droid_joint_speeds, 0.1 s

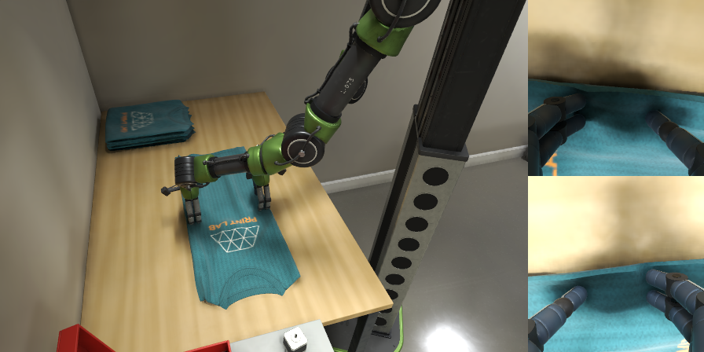R joints -54 13 60 -36 -91 -61, 376 70 840, 1 1 -100, -50 87 0, 59, tips 0 -38 145, 12 38 146, -12 38 147. L joints 3 17 54 42 -58 98, 572 185 840, 0 1 -100, 50 -87 -1, 60, tips 0 39 145, 12 -38 147, -12 -38 147. Torso joints 817. Base. Camera 149 972 1716, 18 -75 -64, -97 -24 1

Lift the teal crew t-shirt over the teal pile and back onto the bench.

[0.00, 0.00, 0.00, 0.00, 0.00, 0.00, 0.60, 0.000, 0.013, 0.000, 0.000, -0.014, 0.000, 0.000, -0.012, 0.001, 0.00, 0.00, 0.00, 0.00, 0.00, 0.00, 0.60, 0.000, -0.016, -0.002, 0.000, 0.000, 0.000, 0.000, 0.013, 0.001, 0.000, 0.000, 0.000, 0.00]
